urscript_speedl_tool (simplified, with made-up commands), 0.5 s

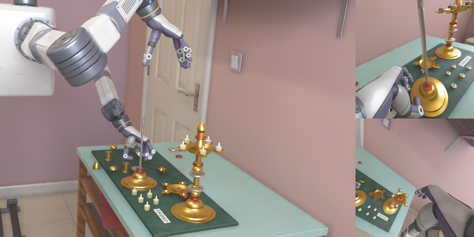R -25 146 1227, 0 100 0, 91 0 41, 96, tips 15 -12 123, 21 106 124, 4 106 125, -13 107 122, -28 104 102. L -101 557 1528, 5 90 -42, -100 1 -10, 23, tips 16 -20 106, 17 -73 107, 6 -43 74, -10 -40 66, -21 -39 59. Base. Camera 1440, 2 24 97, 100 -8 0

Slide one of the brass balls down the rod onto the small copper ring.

right: speedl(in_tool([0.000, 0.000, 0.000, 0.00, 0.00, 0.00]), a=5)
right: rq_move(0)
right: set_thumb([0.000, 0.000, 0.000])
right: set_index([0.000, 0.000, 0.000])
right: set_middle([0.000, 0.000, 0.000])
right: set_ring([0.000, 0.000, 0.000])
right: set_little([0.000, 0.000, 0.000])
left: speedl(in_tool([-0.034, 0.086, -0.022, 0.22, 0.00, -0.49]), a=5)
left: rq_move(193)
left: set_thumb([0.000, 0.000, 0.000])
left: set_index([0.000, 0.000, 0.002])
left: set_middle([0.000, 0.000, 0.003])
left: set_ring([0.000, 0.000, 0.000])
left: set_little([0.000, 0.000, 0.000])
set_base([0.000, 0.000, 0.000])
